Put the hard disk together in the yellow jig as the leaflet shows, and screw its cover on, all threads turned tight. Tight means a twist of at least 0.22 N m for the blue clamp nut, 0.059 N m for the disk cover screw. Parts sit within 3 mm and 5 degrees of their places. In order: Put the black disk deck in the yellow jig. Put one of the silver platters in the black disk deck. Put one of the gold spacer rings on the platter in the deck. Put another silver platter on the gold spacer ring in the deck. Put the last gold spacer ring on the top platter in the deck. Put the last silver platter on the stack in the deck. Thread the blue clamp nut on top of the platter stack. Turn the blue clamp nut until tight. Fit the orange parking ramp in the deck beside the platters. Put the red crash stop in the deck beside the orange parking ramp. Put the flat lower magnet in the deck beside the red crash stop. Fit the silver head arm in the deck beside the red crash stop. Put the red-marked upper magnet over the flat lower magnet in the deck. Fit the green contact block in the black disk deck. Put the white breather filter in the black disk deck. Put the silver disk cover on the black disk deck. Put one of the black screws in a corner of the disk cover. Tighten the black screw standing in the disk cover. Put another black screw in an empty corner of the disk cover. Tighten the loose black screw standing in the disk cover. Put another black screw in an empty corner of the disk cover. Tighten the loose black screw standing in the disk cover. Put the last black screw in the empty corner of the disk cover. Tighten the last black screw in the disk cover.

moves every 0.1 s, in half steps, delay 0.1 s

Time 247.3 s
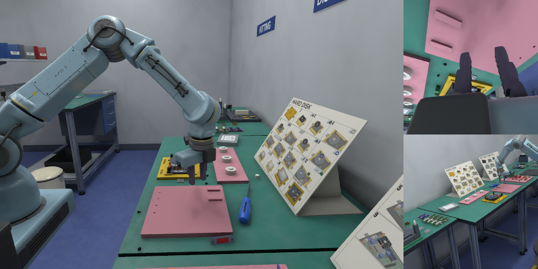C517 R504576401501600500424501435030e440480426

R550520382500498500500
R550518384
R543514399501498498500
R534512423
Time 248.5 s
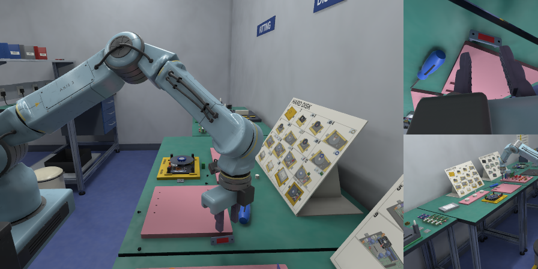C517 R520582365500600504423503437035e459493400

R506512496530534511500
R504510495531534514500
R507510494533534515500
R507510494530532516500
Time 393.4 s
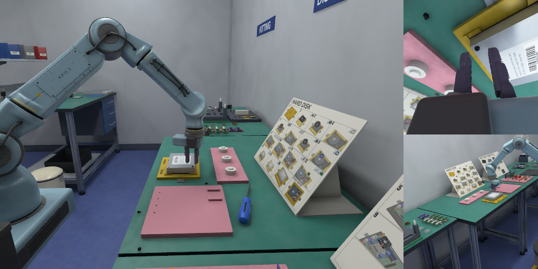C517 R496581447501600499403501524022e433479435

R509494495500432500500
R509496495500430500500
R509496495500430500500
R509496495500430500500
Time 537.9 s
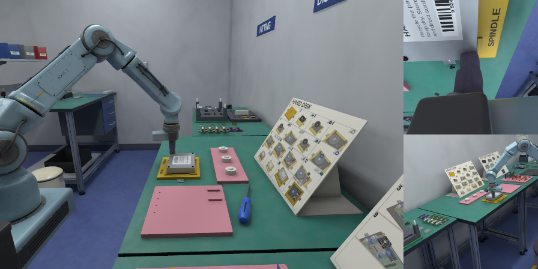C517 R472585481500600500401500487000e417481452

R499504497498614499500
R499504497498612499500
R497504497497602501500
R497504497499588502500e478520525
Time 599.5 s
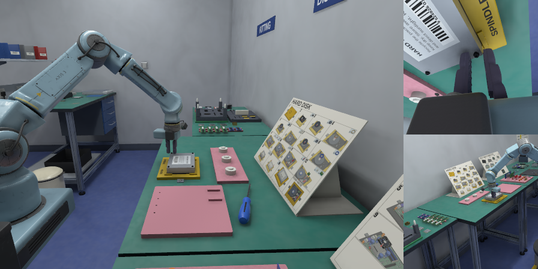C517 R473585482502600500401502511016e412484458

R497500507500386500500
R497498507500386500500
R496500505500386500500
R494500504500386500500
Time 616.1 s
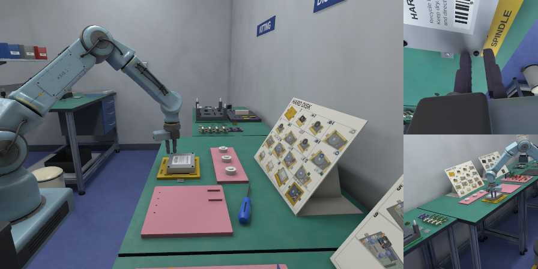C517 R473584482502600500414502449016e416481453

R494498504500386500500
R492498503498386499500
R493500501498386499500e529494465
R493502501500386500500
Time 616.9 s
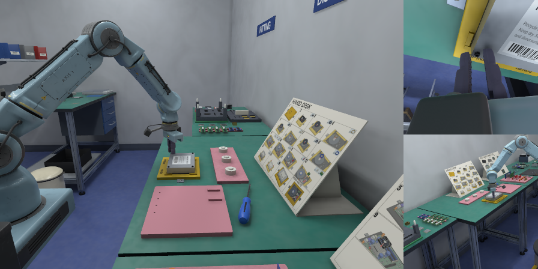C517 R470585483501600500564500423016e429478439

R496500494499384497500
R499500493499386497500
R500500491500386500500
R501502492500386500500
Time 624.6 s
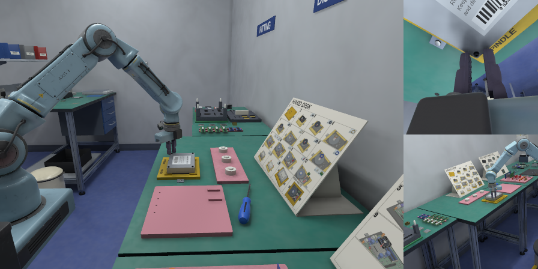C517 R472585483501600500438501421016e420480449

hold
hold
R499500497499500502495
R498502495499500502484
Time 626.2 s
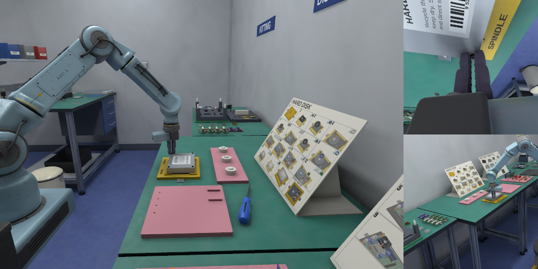C517 R472585481501600500407501462005e416481453

R501502498500556500500
R501502498500556500500
R501502498498556499500
R501502498498554499500e489508515
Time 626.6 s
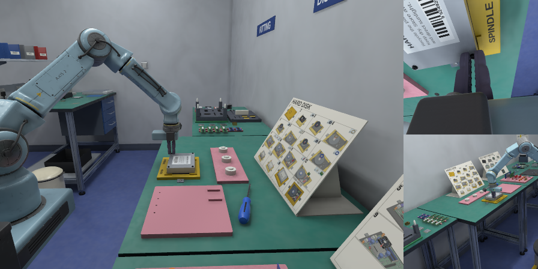C517 R472585481501600500400501504005e412483457

R500502500500548500500
R500502500500540500500
R500502500500530500500
R500502500500518500500
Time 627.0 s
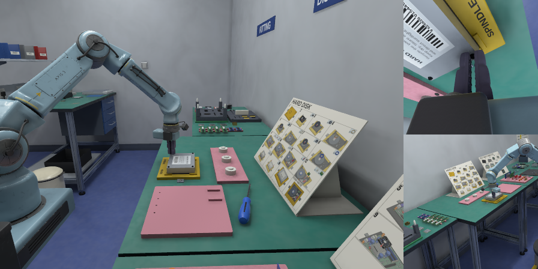C517 R472585481501600499407501536005e410485460

R500502500500510500500
hold
hold
R503502497500500500510
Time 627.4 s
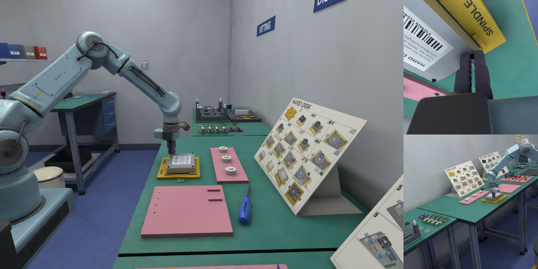C517 R472585481501600500409501542005e409485461

R506502496500500500508
hold
hold
hold
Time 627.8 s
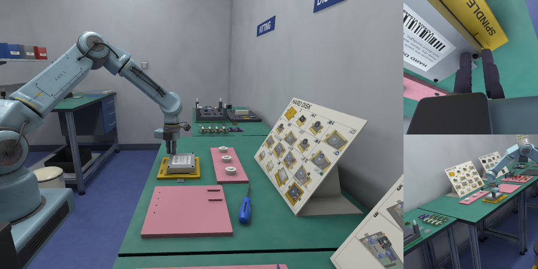C517 R473585480501600500409501542014e409485461

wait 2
R498486499
R494470499500500500536
R485452500
R476442500
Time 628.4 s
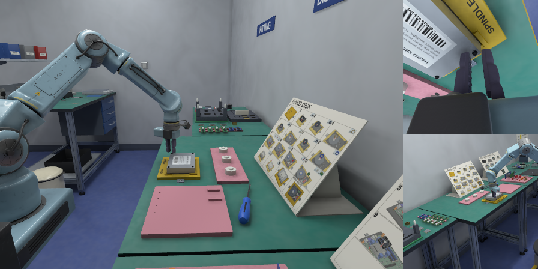C517 R472582480501600500409501542016e408484460

R470436500
R468434499
R472440499
R477454498
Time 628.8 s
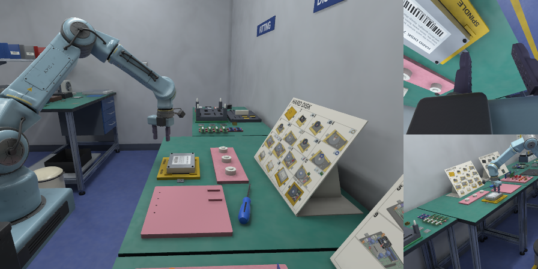C517 R466568480501600500409501542050e400475455

R487474501
hold
hold
hold
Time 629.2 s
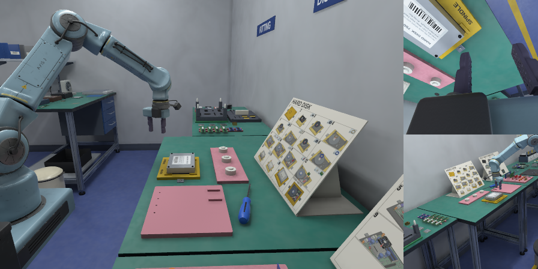C517 R463562480501600500409501542050e396471452

hold
hold
hold
hold
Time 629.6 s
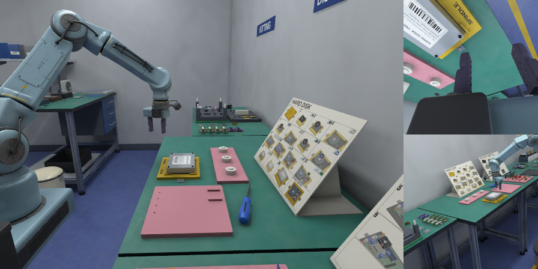C517 R463562480501600500409501542050e397471452

hold
hold
hold
hold
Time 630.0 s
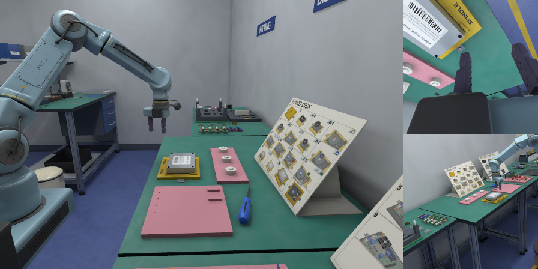C517 R463562480501600500409501542050e397471452

done
